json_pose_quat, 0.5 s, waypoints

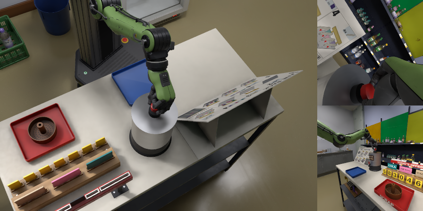R 652 -459 1115, -9 -36 -93, 97 -25 1, 16, tips 14 26 124, 15 68 125, 6 45 62, -10 43 55. Base. Camera 918 -890 2058, -24 41 -88, 76 64 9
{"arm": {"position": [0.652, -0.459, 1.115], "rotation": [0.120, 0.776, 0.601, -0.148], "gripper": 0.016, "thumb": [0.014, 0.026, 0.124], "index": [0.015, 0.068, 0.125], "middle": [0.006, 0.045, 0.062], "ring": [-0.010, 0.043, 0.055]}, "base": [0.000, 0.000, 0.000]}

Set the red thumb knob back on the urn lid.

{"arm": {"position": [0.650, -0.460, 1.115], "rotation": [-0.017, 0.962, 0.263, 0.070], "gripper": 0.000, "thumb": [0.017, 0.039, 0.121], "index": [0.017, 0.055, 0.122], "middle": [0.006, 0.046, 0.062]}}
